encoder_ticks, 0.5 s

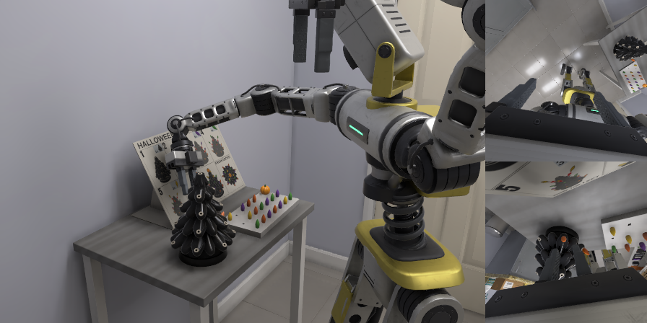R joints 82 59 -101 58 -51 84 -138, 467 -379 136, -13 55 -83, -78 -57 -25, 26. L joints -8 146 56 89 -28 113 -133, 281 195 590, 0 0 -100, 0 -100 0, 110. Torso joints 464. Base. Camera 480 864 669, -13 -93 -34, -99 14 0
2985,2720,898,2712,1470,3002,478,26,1954,3705,2682,3058,1728,3338,534,110,464,0,0,2048

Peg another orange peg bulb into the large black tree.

3107,2895,863,2986,1266,2944,776,26,1954,3705,2682,3058,1728,3338,534,110,464,0,0,2048
